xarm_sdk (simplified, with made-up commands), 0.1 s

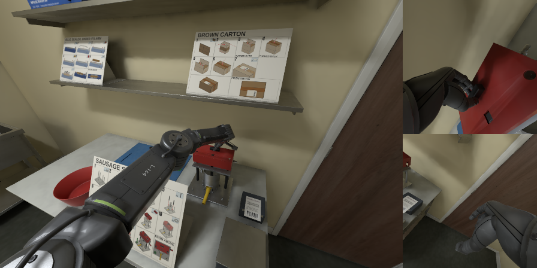R 493 -272 495, 0 1 -100, 100 0 0, 38, tips 13 5 105, 13 74 105, 6 36 62, -9 34 55, -18 33 50. L 732 296 280, -10 42 -90, -98 -19 2, 10, tips 13 -27 104, 20 -50 105, 6 -50 105, -9 -36 47, -18 -35 43. Base. Head 30 31. Camera 134 44 774, 74 43 -52, 50 -87 0
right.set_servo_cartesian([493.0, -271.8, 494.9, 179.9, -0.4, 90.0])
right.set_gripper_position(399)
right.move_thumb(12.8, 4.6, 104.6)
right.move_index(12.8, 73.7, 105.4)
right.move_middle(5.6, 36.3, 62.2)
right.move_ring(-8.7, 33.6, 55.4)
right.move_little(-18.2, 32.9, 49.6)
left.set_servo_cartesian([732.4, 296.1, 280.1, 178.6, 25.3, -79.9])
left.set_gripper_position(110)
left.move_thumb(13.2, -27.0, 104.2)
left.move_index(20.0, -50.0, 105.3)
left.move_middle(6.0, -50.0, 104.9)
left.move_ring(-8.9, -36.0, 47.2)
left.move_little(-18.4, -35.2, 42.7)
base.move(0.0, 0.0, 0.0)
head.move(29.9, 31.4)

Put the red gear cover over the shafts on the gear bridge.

right.set_servo_cartesian([492.6, -271.8, 495.1, 179.9, -0.4, 90.0])
right.set_gripper_position(397)
right.move_thumb(12.9, 4.6, 104.6)
right.move_index(12.9, 74.0, 105.4)
right.move_middle(5.2, 36.6, 61.7)
right.move_ring(-8.7, 33.5, 55.4)
right.move_little(-18.1, 33.0, 49.2)
left.set_servo_cartesian([732.2, 296.4, 274.1, 178.6, 25.4, -79.9])
left.set_gripper_position(0)
left.move_thumb(14.7, -51.9, 93.2)
left.move_index(18.0, -38.8, 101.2)
left.move_middle(4.8, -38.7, 99.5)
left.move_ring(-9.0, -36.2, 47.2)
left.move_little(-18.1, -35.2, 42.6)
base.move(0.0, 0.1, 0.0)
head.move(29.8, 31.4)
